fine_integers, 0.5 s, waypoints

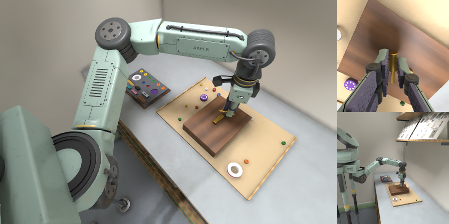R 700 -25 106, 1 -1 -100, -81 -59 0, 12. Base. Camera 330 -181 587, 32 48 -81, 81 -59 -3
70027,-2455,10569,27996,-14226,139,1199,0,0,0

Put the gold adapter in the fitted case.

65834,7793,10773,30914,-5466,33,25,0,-2,-1
